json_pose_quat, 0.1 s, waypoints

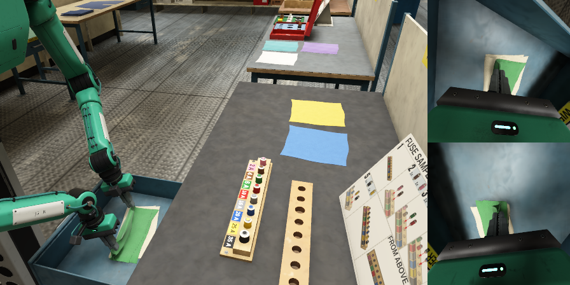R 390 -88 704, 29 4 -96, -95 -12 -29, 2. L 366 109 708, 30 4 -95, 95 12 31, 2. Base. Camera 866 -724 1555, -17 83 -54, 98 18 -3
{"right": {"position": [0.390, -0.088, 0.704], "rotation": [0.112, -0.742, 0.653, -0.098], "gripper": 0.002}, "left": {"position": [0.366, 0.109, 0.708], "rotation": [0.103, 0.655, 0.740, 0.115], "gripper": 0.002}, "base": [0.000, 0.000, 0.000]}

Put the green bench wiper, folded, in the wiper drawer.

{"right": {"position": [0.383, -0.089, 0.697], "rotation": [0.112, -0.743, 0.653, -0.098], "gripper": 0.001}, "left": {"position": [0.359, 0.109, 0.701], "rotation": [0.108, 0.654, 0.739, 0.118], "gripper": 0.000}, "base": [0.000, 0.000, 0.001]}
